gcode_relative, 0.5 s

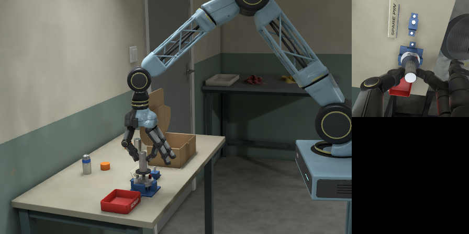R 722 9 136, 0 0 -100, -99 12 0, 21, tips 0 -23 175, 30 102 174, 0 21 178, -30 99 175. Camera 410 1444 641, 13 -96 -24, -99 -12 -3

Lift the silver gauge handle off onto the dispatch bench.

G91 G1 X16.1 Y-6.8 Z11.4 A0.5 B0.0 C-13.2 S6.1
